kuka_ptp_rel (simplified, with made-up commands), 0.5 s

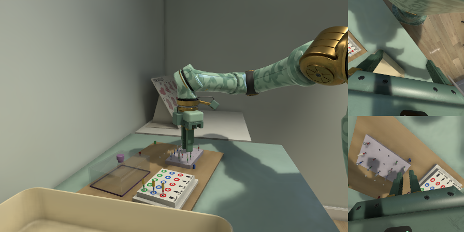R joints -35 68 46 121 116 -117 54, 321 -495 82, 1 1 -100, 0 100 1, 17. L joints 134 13 -81 119 -89 107 -106, 285 1 319, 0 0 -100, 0 100 0, 110. Torso joints 252. Base. Camera 611 65 335, -39 -89 -24, -92 40 0

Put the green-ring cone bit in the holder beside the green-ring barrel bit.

R: PTP_REL {A1 1.76, A2 -1.42, A3 -5.97, A4 -1.45, A5 -6.26, A6 5.05, A7 -3.68}
L: PTP_REL {A1 0.00, A2 0.00, A3 0.03, A4 0.07, A5 0.01, A6 -0.02, A7 0.08}
